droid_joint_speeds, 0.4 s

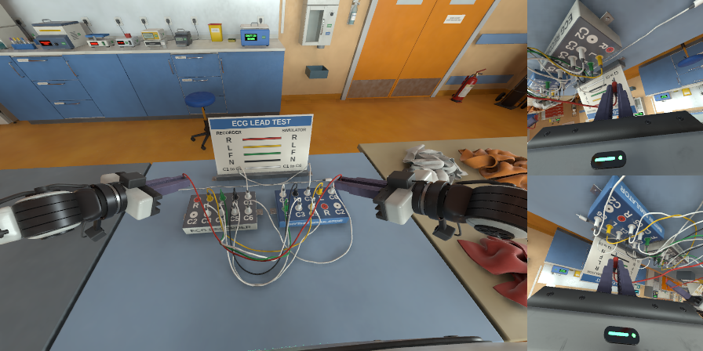R joints 95 94 -112 139 47 -26 31, 450 -241 181, 72 44 -54, -56 83 -7, 10. L joints 91 76 -111 129 29 -27 53, 510 202 159, 72 -43 -54, 55 83 7, 10. Torso joints 366. Base. Head -4 46. Camera 151 -6 536, 70 -5 -72, -7 -100 0

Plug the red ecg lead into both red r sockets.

[-0.21, -0.32, -0.09, -0.31, -0.06, 0.07, 0.13, 1.00, 0.01, -0.22, -0.11, -0.30, 0.42, 0.08, -0.21, 1.00, 0.000, 0.000, 0.000, 0.000, 0.00, 0.00]
